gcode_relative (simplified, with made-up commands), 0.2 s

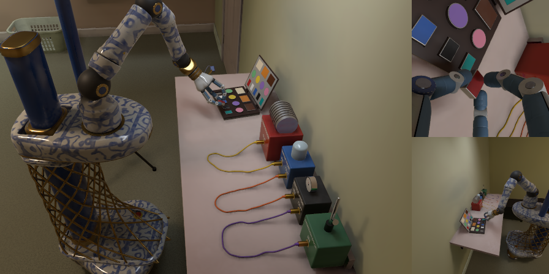R 480 317 83, 72 -13 -69, 33 -81 50, 20, tips 0 -20 146, 12 7 144, -17 10 146. Base. Camera 573 -1028 1002, -9 76 -65, 99 12 0

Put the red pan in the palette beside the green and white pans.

G91 G1 X-7.6 Y46.9 Z-2.7 A-0.2 B0.8 C4.5 S4.9
